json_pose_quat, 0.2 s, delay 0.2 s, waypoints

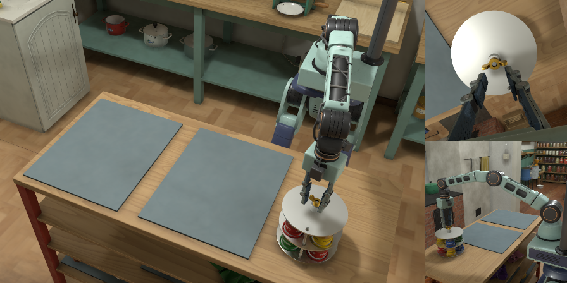R 698 108 1006, 1 1 -100, 21 98 1, 39. Base. Camera 1590 157 1999, -68 -28 -68, -40 92 3
{"arm": {"position": [0.698, 0.108, 1.006], "rotation": [0.007, 0.105, 0.994, 0.003], "gripper": 0.039}, "base": [0.000, 0.000, 0.000]}

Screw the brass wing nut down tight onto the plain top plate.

{"arm": {"position": [0.699, 0.111, 1.007], "rotation": [0.009, 0.104, 0.995, 0.001], "gripper": 0.060}}
